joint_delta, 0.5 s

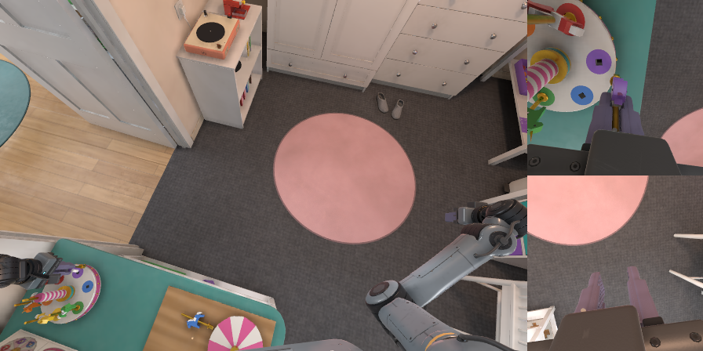R joints 4 5 62 100 -7 -92 -39, 279 -660 234, 13 -22 -97, -29 -94 18, 30. L joints 11 79 -55 64 -45 8 134, 253 690 130, 1 -1 -100, 86 -51 2, 12. Torso joints 672. Base. Head -6 69. Camera 216 -5 960, 36 -4 -93, -10 -100 0

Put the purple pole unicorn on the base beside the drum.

L489484512432493520573488 B500500500
